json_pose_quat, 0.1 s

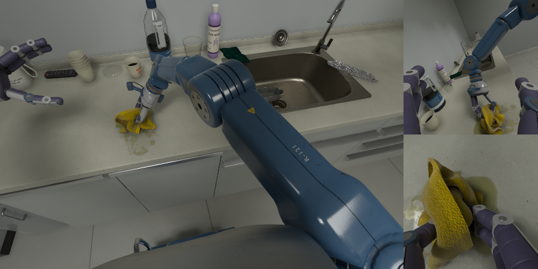R 675 118 875, 5 57 -82, 99 -11 -2, 9, tips 0 -33 144, 12 -7 143, -12 -6 144. L 599 259 1147, 17 -98 -7, -89 -13 -44, 126, tips 0 75 145, 12 -74 147, -12 -74 147. Camera 147 -16 1436, 56 -13 -82, -22 -98 0
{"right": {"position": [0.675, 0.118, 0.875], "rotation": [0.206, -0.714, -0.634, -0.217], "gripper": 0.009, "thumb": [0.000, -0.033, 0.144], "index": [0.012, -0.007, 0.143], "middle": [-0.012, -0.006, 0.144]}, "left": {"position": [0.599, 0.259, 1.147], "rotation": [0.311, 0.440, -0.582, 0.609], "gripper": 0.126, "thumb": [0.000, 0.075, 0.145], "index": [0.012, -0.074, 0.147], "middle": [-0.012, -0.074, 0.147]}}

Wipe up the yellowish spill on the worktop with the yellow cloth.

{"right": {"position": [0.692, 0.117, 0.873], "rotation": [0.186, -0.747, -0.593, -0.236], "gripper": 0.000, "thumb": [0.000, -0.007, 0.136], "index": [0.012, -0.022, 0.133], "middle": [-0.012, -0.023, 0.132]}, "left": {"position": [0.601, 0.260, 1.146]}}
